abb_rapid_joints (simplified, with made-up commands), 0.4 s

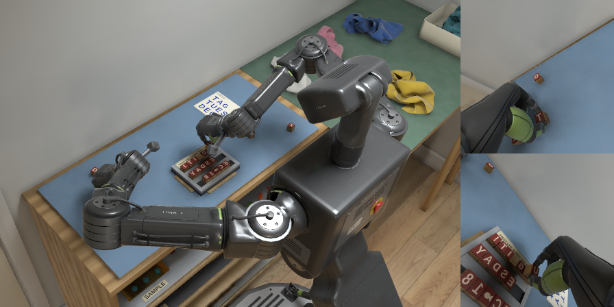R joints 96 19 -110 114 -136 83 -89, 473 -38 89, 13 -21 -97, 98 16 9, 6, tips 15 32 124, 15 61 126, 7 45 63, -10 43 56, -22 42 51. L joints 98 50 -121 102 47 -54 86, 547 267 39, 0 0 -100, -98 -22 0, 7, tips 15 -31 124, 16 -61 125, 6 -45 63, -10 -43 56, -22 -42 51. Torso joints 385. Base. Camera -298 727 1203, 46 -51 -73, -70 -71 6
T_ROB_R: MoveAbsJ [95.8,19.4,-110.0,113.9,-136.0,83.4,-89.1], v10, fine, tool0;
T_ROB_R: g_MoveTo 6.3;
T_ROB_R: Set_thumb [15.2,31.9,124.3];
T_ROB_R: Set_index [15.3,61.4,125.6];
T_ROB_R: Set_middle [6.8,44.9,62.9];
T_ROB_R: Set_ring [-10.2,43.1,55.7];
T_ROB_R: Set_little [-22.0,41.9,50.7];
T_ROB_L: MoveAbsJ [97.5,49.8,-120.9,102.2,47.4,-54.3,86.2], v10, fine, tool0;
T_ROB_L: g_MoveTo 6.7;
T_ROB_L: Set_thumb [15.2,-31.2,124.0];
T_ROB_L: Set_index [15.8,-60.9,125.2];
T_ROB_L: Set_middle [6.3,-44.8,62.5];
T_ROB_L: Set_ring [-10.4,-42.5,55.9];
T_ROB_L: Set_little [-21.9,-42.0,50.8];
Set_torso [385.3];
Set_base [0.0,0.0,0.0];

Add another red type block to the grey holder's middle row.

T_ROB_R: MoveAbsJ [94.0,16.7,-109.5,116.3,-132.9,93.4,-79.2], v100, fine, tool0;
T_ROB_R: g_MoveTo 0.0;
T_ROB_R: Set_thumb [16.6,47.6,119.4];
T_ROB_R: Set_index [17.3,47.3,120.8];
T_ROB_R: Set_middle [6.8,45.0,63.0];
T_ROB_R: Set_ring [-10.4,42.5,55.8];
T_ROB_R: Set_little [-21.5,41.9,50.7];
T_ROB_L: MoveAbsJ [97.5,49.8,-120.9,102.1,47.3,-54.3,86.2], v10, fine, tool0;
T_ROB_L: g_MoveTo 0.0;
T_ROB_L: Set_thumb [16.2,-43.9,120.4];
T_ROB_L: Set_index [17.7,-48.2,121.1];
T_ROB_L: Set_ring [-10.7,-42.8,55.6];
T_ROB_L: Set_little [-21.2,-41.2,51.4];
